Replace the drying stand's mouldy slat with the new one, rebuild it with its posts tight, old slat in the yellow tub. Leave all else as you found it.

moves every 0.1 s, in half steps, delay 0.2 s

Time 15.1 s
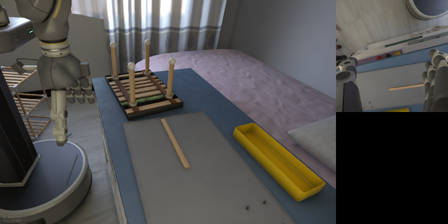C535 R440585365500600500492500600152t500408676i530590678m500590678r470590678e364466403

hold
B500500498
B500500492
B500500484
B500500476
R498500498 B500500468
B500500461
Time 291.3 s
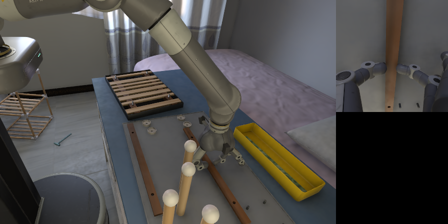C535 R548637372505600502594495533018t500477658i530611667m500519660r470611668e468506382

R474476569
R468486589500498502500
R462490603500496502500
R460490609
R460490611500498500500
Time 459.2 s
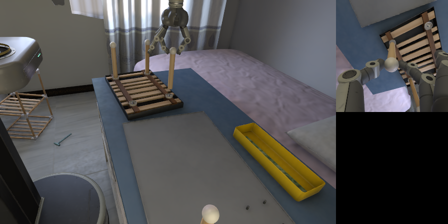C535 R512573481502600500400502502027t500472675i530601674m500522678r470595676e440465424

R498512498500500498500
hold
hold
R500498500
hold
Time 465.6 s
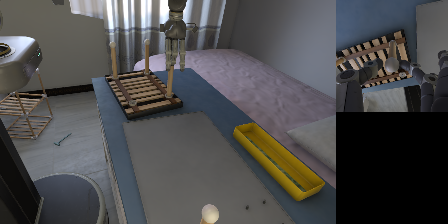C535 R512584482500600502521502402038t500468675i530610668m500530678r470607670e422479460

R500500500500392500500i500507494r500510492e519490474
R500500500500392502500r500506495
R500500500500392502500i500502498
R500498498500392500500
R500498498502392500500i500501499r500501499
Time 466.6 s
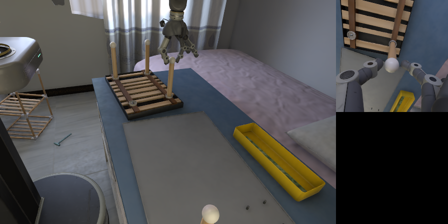C535 R512584482499600499574502567040t500468675i530624657m500531678r470624657e433472444

R498500500500392500500
R502500498500392500500
R500500498500392500500
R500500500500392500500
R500500500500392500500
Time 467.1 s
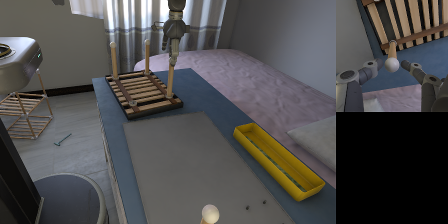C535 R512584482500600498479502598040t500467675i530624657m500531678r470625657e437470437

R500500500500400500500
R500500500500440500500
R500500500500480500500
hold
hold
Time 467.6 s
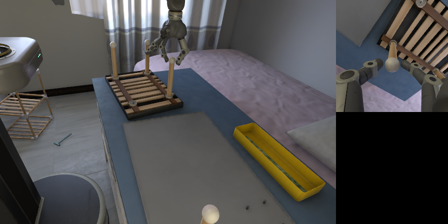C535 R512584482502600499416502554040t500467675i530624657m500531678r470625657e440469430

R500498498502502504500t500503501m500495500
R500496498t500504501m500494500
R500498498502502502500t500504500
Rt500505500m500494500
Rt500506500m500494500
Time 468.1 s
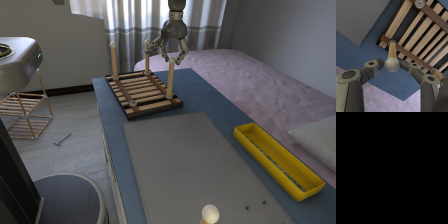C535 R512583482500600500416500554035t500469676i530624657m500527678r470625657e441470429

R500500500500508500500t500502500m500499500
R500500500500546500500t500504498i500499501m500493497r500498502e490500520
R500500500500588500500t500508497i500494505m500485495r500493506
R500498502498606500500t500511496i500493506m500480493r500493506
R500498500500608500500i500492506r500492506
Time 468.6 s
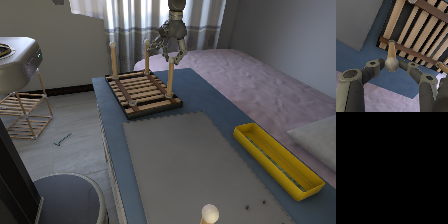C535 R512583482500600500432500573028t500473676i530624657m500524678r470624658e440469430

R500498500500608500500t500512496i500492506r500492506
R500498500500608500500i500492506r500492506
R500498500500608500500i500492505r500492505
R500498498500608500500i500492505r500492505
R500498500500608500500i500492505r500492505
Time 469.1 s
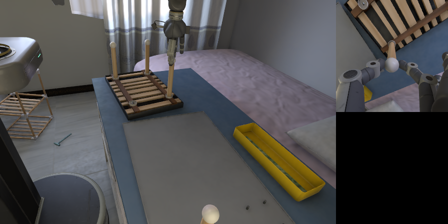C535 R512584482500600500529500596026t500473676i530612667m500523678r470611668e436470438

R500498500498608500500i500492505r500492505e479508536
R500498498498608500500i500492504r500493504
R500498500500608500500i500493504
R498498498500608500500i500494503
R498498498500608500500
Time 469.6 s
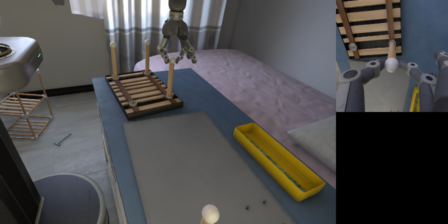C535 R512584482499600500597501524026t500473676i530599674m500523678r470600675e431471446

R498498500498608500500r500498501
R498498500498608500500
R498498500500608498500e479518536
R498498500500608498500
R498498500500608500500
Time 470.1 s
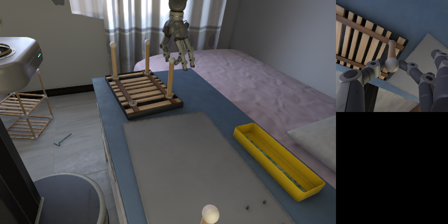C535 R512584482499600500569500428026t500473676i530595676m500523678r470597676e426475454

R500498500500608500500
R500498500500608500500
R498498500500608500500e481534536
R498498500500608500500
R500498500498608500500
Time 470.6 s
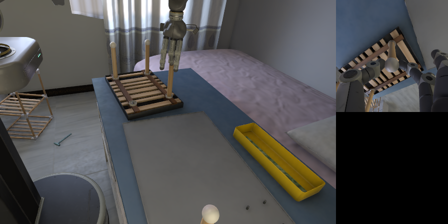C535 R512584482500600500473500404026t500473676i530595676m500523678r470597676e421481463

R500498500498608500500
R500498500500600500500
R500498500500562500500
hold
R500498500500502500500
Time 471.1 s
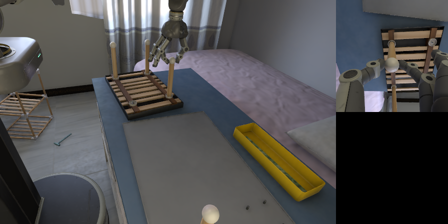C535 R512584482499600500405499468026t500473676i530595676m500523678r470597676e417491471

hold
Rt500509497m500486495
Rt500503499m500495498
Rt500499500m500501500
Rt500498500m500502500
R500498500500492500500t500497500m500503500
R500500500500454500500t500496500m500503500
R500500500500414500500t500495500i500514492m500505500r500513492
R500500498500394500500t500497500i500519489r500517490
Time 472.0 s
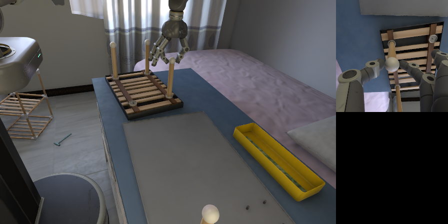C535 R512584482499600500405499469032t500471676i530595676m500526679r470597676e417492471

R500498498500392500500i500520488r500516490
R500500500502392500500i500516488r500515489
R500500500502392500500i500511491m500500499r500511491e515472472
R500498500500392500500i500507494r500508493
R498498500500392500500i500504497
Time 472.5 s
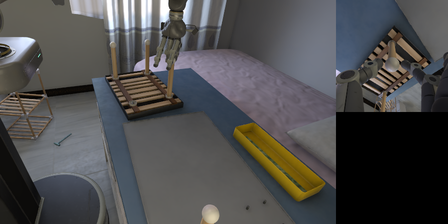C535 R512584482500600500460500408040t500467676i530615665m500531679r470614666e420482464

R500500500500392500500r500502498
R500500498500392500500
R500500500500394500500
R500498500500392502500
R500498498500392502500
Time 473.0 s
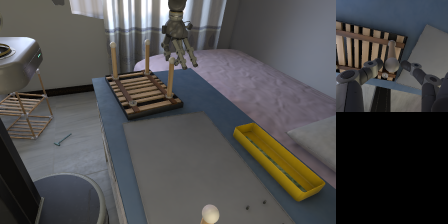C535 R512584482500600500559500419040t500467676i530624657m500531678r470624657e425476455

R500500498502392500500
R498500500502392500500e515488474
R498498500500394500500
R500500500500394500500
R502500498500392502500
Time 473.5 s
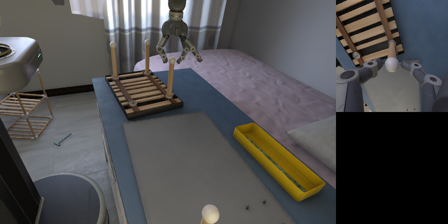C535 R512583482500600500598500521040t500467676i530624657m500531678r470624657e430471447

R500500498500392502500
R500500500500392500500
R500500502500392500500
R500500500500392500500
R500500498502394500500
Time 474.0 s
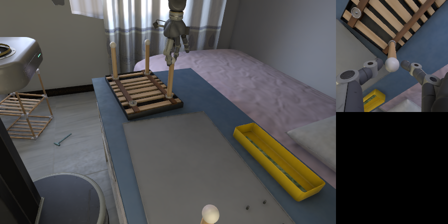C535 R512584482500600500531500595040t500467676i530624657m500531678r470624657e435470439

R500500498502394500500e515500476
R500500500500392500500
R500500502500400500500
R500500500500438500500
hold
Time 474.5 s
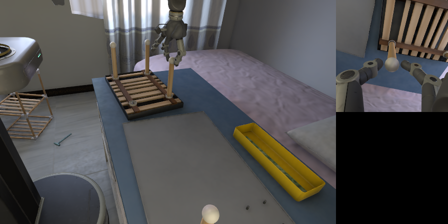C535 R512584482500600500442500582040t500467676i530624657m500531678r470624657e440469431

hold
hold
R500500500500500500500t500505500m500496500
hold
Rt500505500m500496500
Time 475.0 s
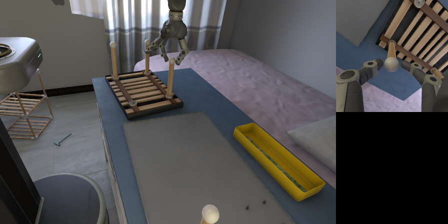C535 R512584482500600500416500554040t500467676i530624657m500531678r470624657e441470429

Rt500505500m500496500
Rt500499500m500496500
R500500500500508500500t500499500m500496500
R500500500500548500500t500505499i500499501m500495499r500499501
R500500500500588500500t500511497i500494505m500489496r500495504
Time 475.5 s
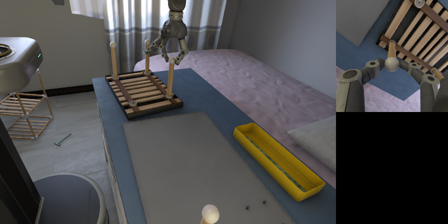C535 R512584482500600500416500554031t500472676i530624657m500526678r470624657e441470429

R500500500500604500500t500514496i500493506m500484494r500493506
R500498500500608500500i500492506r500492506
R500498500500608500500t500513496i500492506m500484494r500492506
R500498500500608500500t500512496i500492506r500492506e481502534
R500498502500608500500i500492505r500492505
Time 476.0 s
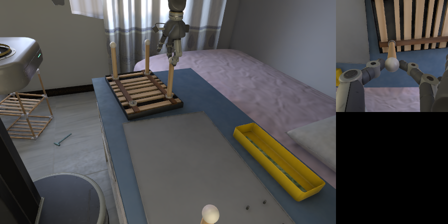C535 R512584482500600500477500597027t500474676i530618663m500524677r470618662e438470434

R500498502500608500500i500492505r500492505
R500498500500608500500i500492505r500492505
R500498500500608500500i500492505r500492504
R500498502500608500500i500492504r500492504
R500498502500608500500i500495502r500493504
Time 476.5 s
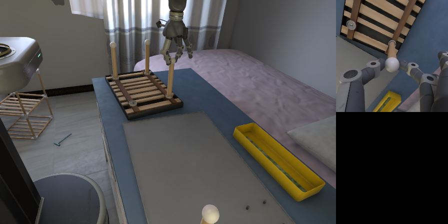C535 R512584482499600500565500576026t500474676i530606670m500524677r470607670e433471443

R500498502500608500500
R500498502498608500500i500496501r500496502e477514536
R500498502498608500500
R500498502500608498500
R500498500500608498500
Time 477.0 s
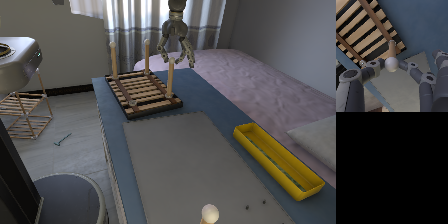C535 R512584482499600500596501472027t500474676i530597675m500524677r470596676e428474451

R500498500500608500500
R500498502500608500500
R500498500498608500500e479528536
R500498500498608500500
R500498500500608500500
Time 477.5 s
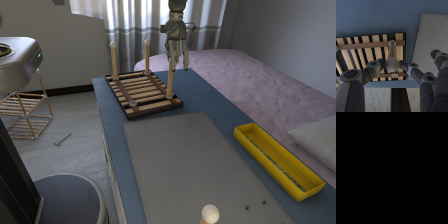C535 R512584482500600500524500403027t500474676i530594676m500524677r470595676e423478459

R500498500500608500500
R500498500500608500500
R500498500498608500500
R500498500498600500500e485540530
R500498500500562500500
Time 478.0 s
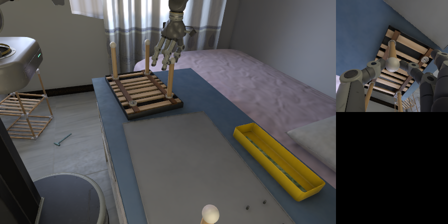C535 R512584482499600500428500430027t500475676i530594676m500525677r470595676e418487468

R498498500500522500500
hold
R500498500500498500500
Rt500508497m500487496
Rt500503499m500495499
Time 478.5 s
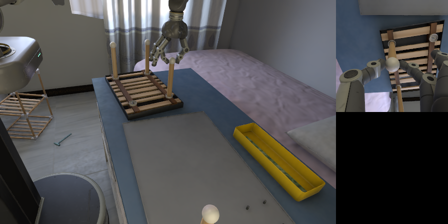C535 R512584482499600500404499473027t500475676i530594676m500524677r470595676e416493472

R498498500500498500500t500499500m500501500
Rt500498500m500502500
R500498500500492500500t500497500m500503500
R500500498500454500500t500496500m500504500
R500500498500414500500t500495500i500514493m500504500r500514493
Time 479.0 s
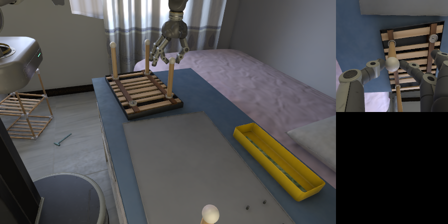C535 R512584482500600500404500471030t500473676i530594676m500526678r470595676e416492472

R500500498500396500500i500517491r500517491
R500500500500392500500i500520488r500517490
R500500500500392500500i500514491r500516489
R500498500500392500500i500511492r500513490
R500498498502392500500i500509493r500509493
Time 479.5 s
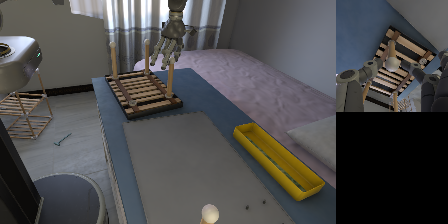C535 R512584482500600500450500413040t500467676i530610667m500531678r470610668e419485466

R500500498502392500500r500505496e517478470
R500500498500392500500
R500498500500392500500
R500498500500392500500
R500500498500394500500
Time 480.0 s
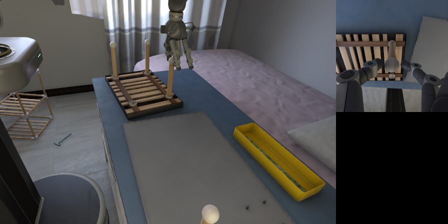C535 R512584482500600500550500414041t500467676i530624658m500531678r470625657e424477457

R500500500500394502500
R500500500500392502500
R500500500500392500500
R500498500502392500500
R498498500500392500500e515490474
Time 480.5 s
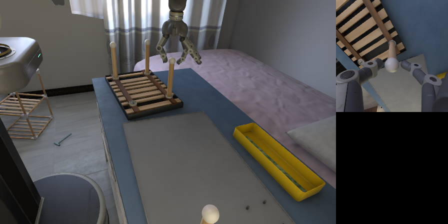C535 R512584482499600500600501500041t500467676i530624657m500531678r470625657e430473448

R500500498500392500500
R500500500500392500500
R500500498500394500500
R500500498500394502500
R500500500500392502500
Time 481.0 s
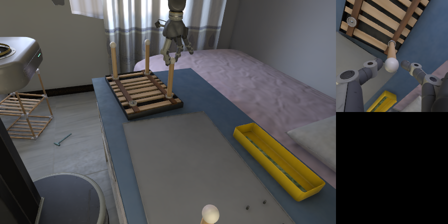C535 R512584482500600500559500581041t500467676i530624657m500531678r470625657e434470440

R500500500500392500500
R500500500500392500500e512500478
R500500500500392500500
R500500500500400500500
R502500498500440500500
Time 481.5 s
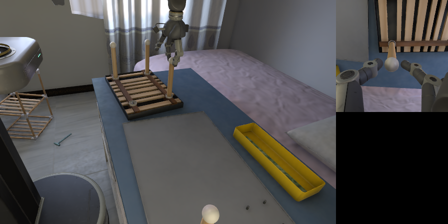C535 R512584482500600500451500587041t500467676i530624657m500531678r470625657e439470433

R500500498500480502500
hold
hold
Rt500504500m500496500
R500498500t500505500m500495500
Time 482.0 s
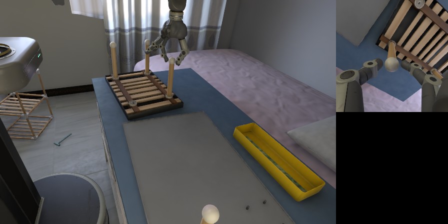C535 R512584482499600500416500554041t500467676i530624657m500531678r470625657e442470429

Rt500505500
Rt500505500m500495500
R500500500502502498500t500505500m500495500
R500500500502508498500t500501500m500499500
R500500500500546500500t500504499i500499501m500494498r500499501
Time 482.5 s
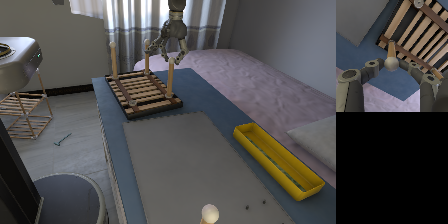C535 R512584482499600499416500554031t500472676i530624657m500526678r470625657e441470429

R500502500500588502500t500509497i500493506m500487495r500495504
R500500502500606500500t500512496m500482494r500491507
R500500500498608500500i500492506r500492506
R500500500500608500500t500512496i500492506r500492506e479500534
R500500500500608500500i500492506r500492505
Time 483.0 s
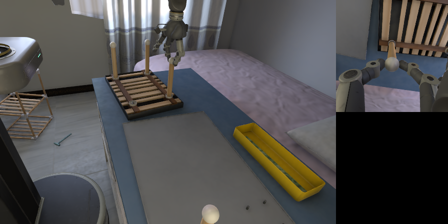C535 R512584482500600500458500591027t500473676i530619662m500524677r470619662e439470433

R498500500500608500500i500492505r500492505
R498500502500608500500i500492505r500492505
R498500502500608500500i500492505r500492505
R500500502498608500500i500492505r500492505
R500500502498608500500r500492504
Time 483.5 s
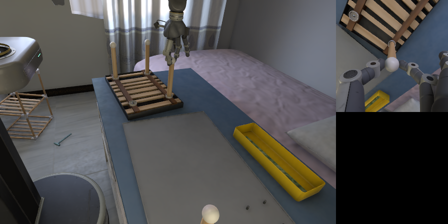C535 R512584482500600500557500582027t500473676i530607670m500524678r470607670e434470441

R500500502500608500500
R498500502500608500500
R500500502500608500500r500497501e477514536
R500500502500608500500
R500500502500608500500
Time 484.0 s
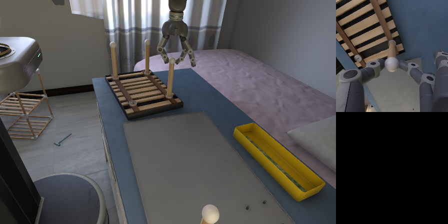C535 R512584482499600500600500492027t500473676i530599675m500524678r470597675e429472449

R500500502500608500500
R500500502500608500500
R500500502498608500500
R502500502498608500500
R502500502500608500500
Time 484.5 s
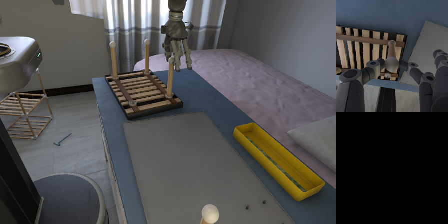C535 R512584482500600500543500410027t500474676i530599675m500524678r470595676e424477458

R502500502500608500500e481534534
R502500500500608500500
R502500500500608498500
R500500500500608500500
R500500500500600500500
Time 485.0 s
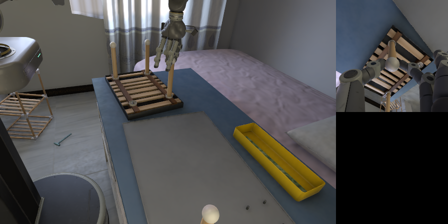C535 R512584482499600500453500412027t500474676i530599675m500524678r470595676e419486467

R502500500500562500500
hold
R500500500500502500500
hold
Rt500508498m500487496
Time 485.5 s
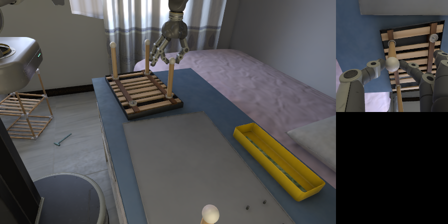C535 R512584482500600500404500472027t500474676i530599675m500524678r470595676e417492472

Rt500503499m500495499
Rt500499500m500501500
Rt500498500m500502500
R500500500500492500500t500497500m500503500
R500500500500454500500t500496500m500504500
R500500498500414500500t500495500i500512492m500504500r500514493
R500500498500394500500i500519488r500517491
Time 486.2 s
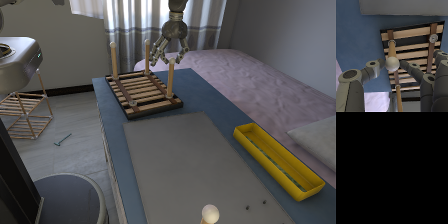C535 R512584482500600500405500470032t500472676i530599675m500527678r470595676e417492471

R500498498500392500500i500519487r500517490e513468474
R500498500500392500500i500513490r500516489
R500500500502392500500r500513490
R500500500502392500500i500505496r500509493
R500498498500392500500i500505496
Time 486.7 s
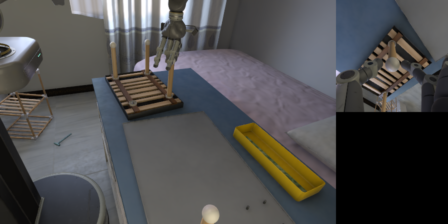C535 R512584482500600499469499405041t500467676i530618663m500531678r470615665e420483464

R500498500500392500500i500504496r500502498
R500500500500392500500
R500500498500392500500i500503497e517484472
R500500498500392500500i500503497
R498500500500392502500
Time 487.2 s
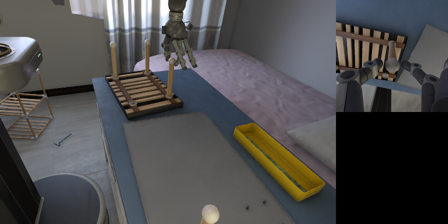C535 R512584482500600500559500419041t500467676i530622660m500531678r470624658e425476455

R500498500500394502500
R502500500500394500500i500503497
R500500500502392500500
R498500500502392500500i500503497
R500498498500392500500i500503497
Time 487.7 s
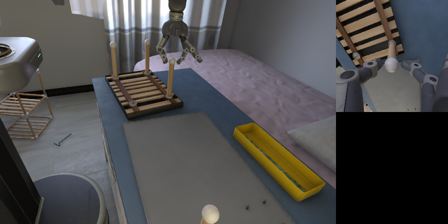C535 R512584482500600500598500520041t500467676i530620661m500531678r470624657e430472447

R500498498500392500500i500503497e514496478
R500500500500392500500i500506494
R500502500500394500500
R500500498500394500500i500507494
R500500498500392500500
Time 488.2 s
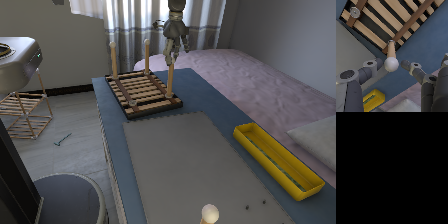C535 R512584482500600500532500595041t500467676i530618663m500531678r470624657e435470439

R500500500500392500500
R500500500500392500500
R500500500500400500500
R500500500500440500500
R500500500500480500500
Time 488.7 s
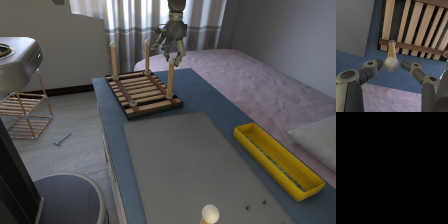C535 R512584482500600500434500575041t500467676i530624657m500531678r470624657e440470431

hold
hold
R500500500500500502500t500504500m500495500
Rt500505500
R500500500t500505500m500495500
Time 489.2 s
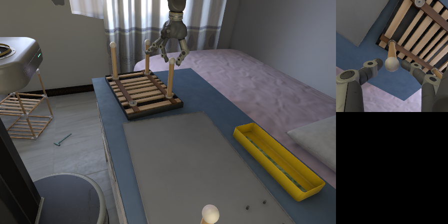C535 R512584482500600500416500555041t500467676i530625657m500531678r470624657e441470429

Rt500505500m500495500
Rt500505500m500495500
R500498500500504500500t500501500m500499500
R500498500500516500500t500508498i500498501m500488496r500498502
R498500500500528500500t500515494i500495504m500476490r500493506
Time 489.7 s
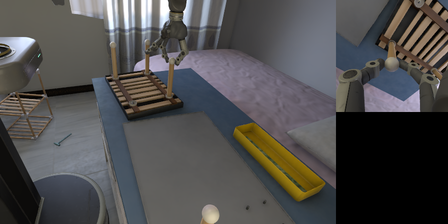C535 R512584482499600500416499554030t500472676i530625657m500525678r470624657e442470429

R500500500500534500500t500522491i500492507m500468485r500493506
R500498500500536500500i500493506m500470486r500492506
R500498500500536498500t500521492i500494504m500469486r500492506
R498498500500536498500i500495504r500492506
R498496500500536500500i500495503r500492505
